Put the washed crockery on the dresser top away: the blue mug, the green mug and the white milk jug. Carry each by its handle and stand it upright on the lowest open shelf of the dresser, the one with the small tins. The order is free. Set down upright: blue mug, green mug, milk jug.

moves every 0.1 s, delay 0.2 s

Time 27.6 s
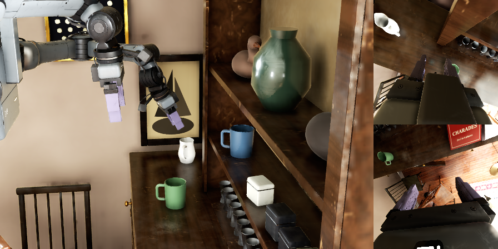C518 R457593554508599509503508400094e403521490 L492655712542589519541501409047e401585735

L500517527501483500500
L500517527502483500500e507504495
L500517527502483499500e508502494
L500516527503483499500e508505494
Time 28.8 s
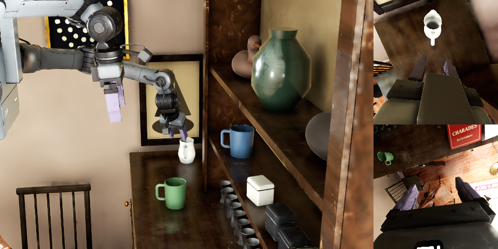C518 R457593554508599509503508400094e403521490 L492680749519583552593502464047e411597725

L502515512502496499500e500516494
L500508507501498499500e500509497
hold
hold
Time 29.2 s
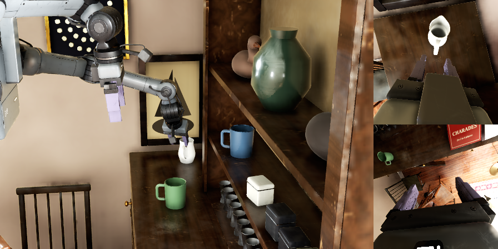C518 R457593554508599509503508400094e403521490 L493688756515581557596500474047e413603721

hold
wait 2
L501500499
hold
hold
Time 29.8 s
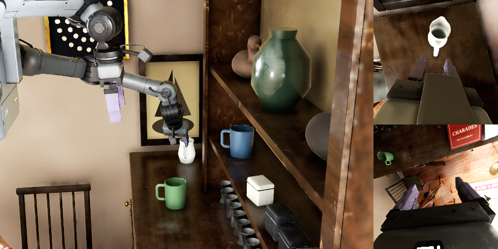C518 R457593554508599509503508400094e403521490 L493688756516581557596500473047e413603722

hold
L501502502
L501505504
L502509507
L503513510
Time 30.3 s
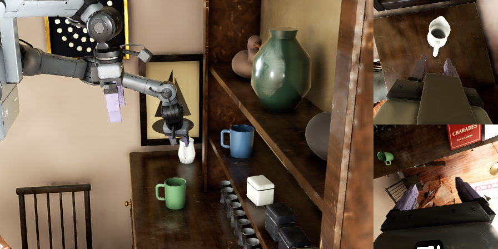C518 R457593554508599509503508400094e403521490 L493689757516581557596500474047e413604721

L503516513
L503519514
L503518513
L503514511
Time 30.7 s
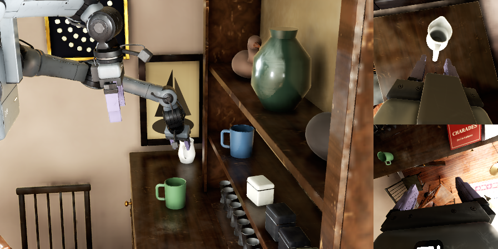C518 R457593554508599509503508400094e403521490 L495696763515581557596500474047e416608716

L502510508
L502507505
hold
hold
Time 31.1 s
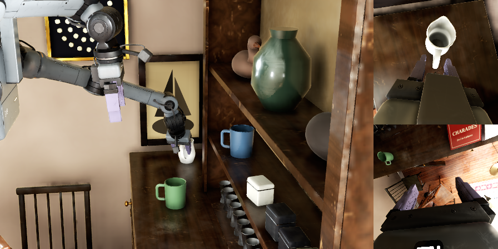C518 R457593554508599509503508400094e403521490 L496701766515581557596500474047e420611710

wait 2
L500500500500500500460
L500500500500500500460
L500500500500500500460
hold
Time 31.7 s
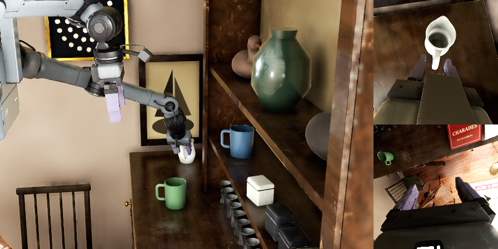C518 R457593554508599509503508400094e403521490 L496701767516581557596500473047e420611710

hold
L500500500500500500467
hold
hold
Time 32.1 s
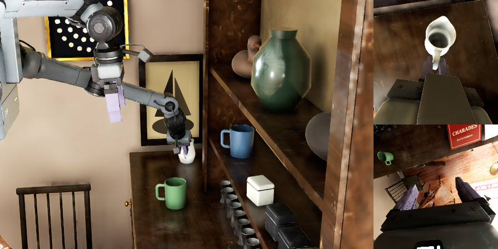C518 R457593554508599509503508400094e403521490 L496701766516581557596500473012e420611710

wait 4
L499493499500501500500
L497485497500502500500
L492476495500503500500
L487471489500506500500
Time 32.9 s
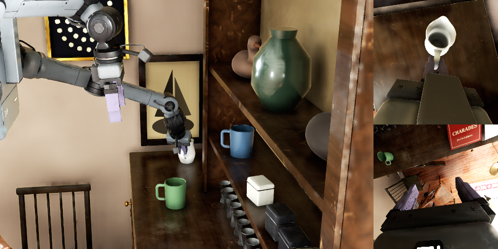C518 R457593554508599509503508400094e403521490 L495698766516581556596500472012e417609715

L482467483500509500500e466477540
L478464479500511500500e464477536
L478465475501512500500e466480529
L480466471501512500500e470482523
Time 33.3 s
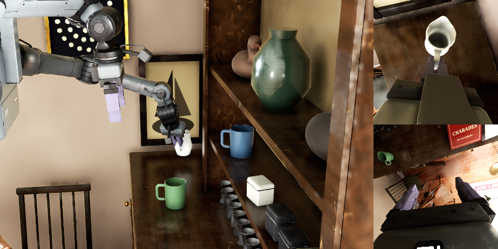C518 R457593554508599509503509400094e403521490 L489686760522581554593500462012e402600732

L483467468500513500500e475484517
L486466467500514500500
L489468465500514500500
L494469462500514500500
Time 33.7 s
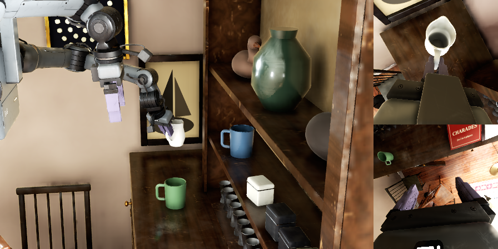C518 R457593554508599509503509400094e403521490 L480671747532581549583500445012e390592740

L498470460500514500500
L501471459500514500500
L503472458500514500500
L506473457500514500500e511492497
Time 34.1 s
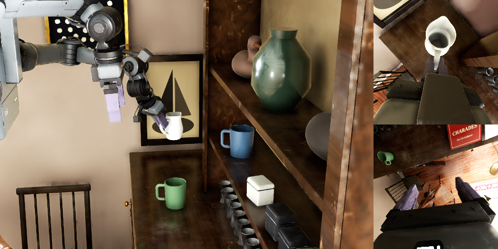C518 R457593554508599509503509400094e403521490 L477656728543581540567500426012e388589742

L508476456500514499500e514484495
L510478455500515499500e516478493
L511480455500515500500e519475491
L512483454500515500500e521481489
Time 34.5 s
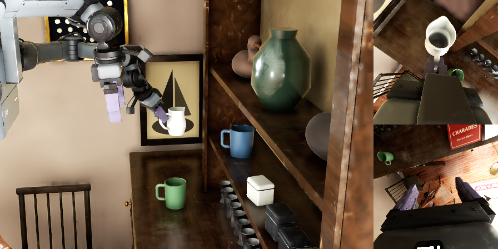C518 R457593554508599509503508400094e403521490 L480647711550581530552500415012e394582739

L513485455500515500500e520489488
L514488455500515499500e521494487
L518491460500514499500e519498487
L520494467500512500500e517498487
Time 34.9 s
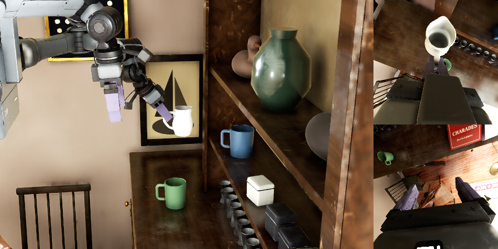C518 R457593554508599509503508400094e403521490 L485640690555581518531500405012e403576734

L520496478500509499500
L516499489500506499500
L510500497500503499500
hold
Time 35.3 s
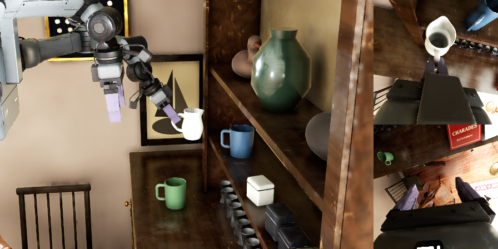C518 R457593554508599509503508400094e402521490 L493638678558581509515500401012e409576729

hold
hold
hold
L508499501
L517499502
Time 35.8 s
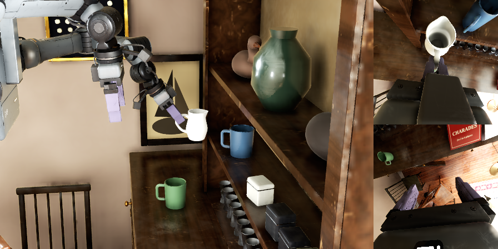C518 R457593554508599509503508400094e402521490 L495638677558581508513500401012e409576729

L528500504
L535500505
L541500505
L545499505e518499480
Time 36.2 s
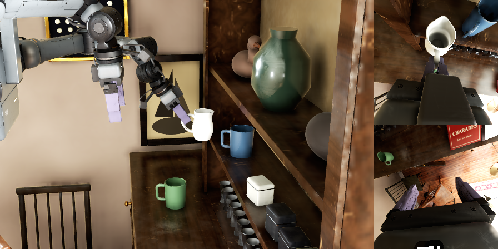C518 R457593554508599509503508400094e402521490 L504639679558581508513500401012e414577725

L543500506e518496479
L538501505
L527503504
L516505502
